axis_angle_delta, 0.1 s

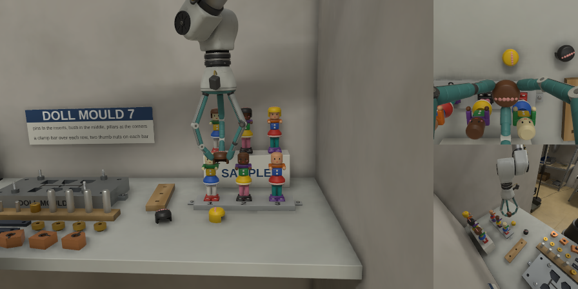R 271 -515 152, 0 0 -100, 74 68 0, 34, tips 0 -23 199, 20 12 199, -21 12 199. Base. Camera -541 -339 344, 96 -20 -20, -21 -98 -3

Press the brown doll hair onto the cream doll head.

position: 6.6 0.7 2.1; rotation: 0.31 0.29 -0.90 0.5; gripper: 1.9; thumb: 0.0 0.6 -0.1; index: -0.8 -0.5 -0.2; middle: 0.8 -0.5 -0.3
